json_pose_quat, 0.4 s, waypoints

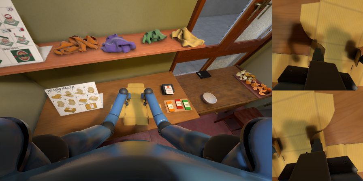R 574 -90 58, 26 6 -96, 0 -100 -6, 0. L 574 92 58, 26 -6 -96, 0 -100 6, 0. Base. Head 0 56. Camera 101 0 913, 56 0 -83, 0 -100 0
{"right": {"position": [0.574, -0.090, 0.058], "rotation": [0.030, -0.991, 0.006, -0.130], "gripper": 0.000}, "left": {"position": [0.574, 0.092, 0.058], "rotation": [0.032, 0.991, 0.004, 0.132], "gripper": 0.000}, "base": [0.000, 0.000, 0.000], "head": [-0.001, 0.977]}

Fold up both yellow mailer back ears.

{"right": {"position": [0.575, -0.078, 0.023], "rotation": [0.073, -0.989, 0.012, -0.129]}, "left": {"position": [0.575, 0.079, 0.022], "rotation": [0.075, 0.989, 0.011, 0.131]}, "base": [0.000, 0.001, 0.000], "head": [0.002, 0.977]}
